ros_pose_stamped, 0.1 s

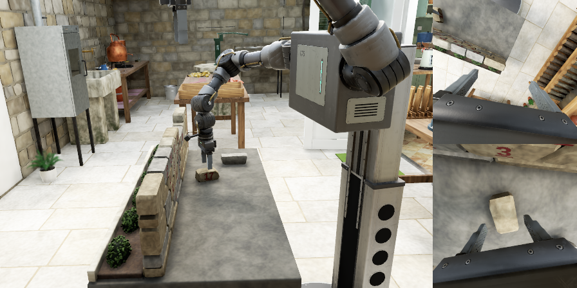R 401 -489 80, -1 0 -100, 15 -99 0, 79. L 543 140 671, 0 0 -100, 0 100 0, 110. Base. Camera 625 1062 702, -16 -93 -32, -98 18 -3
right_pose: {position: {x: 0.4011, y: -0.4887, z: 0.0804}, orientation: {x: 0.997, y: 0.075, z: -0.003, w: 0.001}}
right_gripper: {position: 0.0789}
left_pose: {position: {x: 0.5434, y: 0.1403, z: 0.6713}, orientation: {x: 0.000, y: -1.000, z: 0.000, w: 0.000}}
left_gripper: {position: 0.1100}
base: {forward: 0.0000, left: 0.0000, turn_left: 0.000}

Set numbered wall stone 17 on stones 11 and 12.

right_pose: {position: {x: 0.4016, y: -0.4885, z: 0.0783}, orientation: {x: 0.997, y: 0.076, z: -0.001, w: 0.001}}
left_pose: {position: {x: 0.5435, y: 0.1407, z: 0.6711}, orientation: {x: 0.000, y: -1.000, z: 0.000, w: 0.000}}
base: {forward: 0.0001, left: 0.0000, turn_left: 0.000}
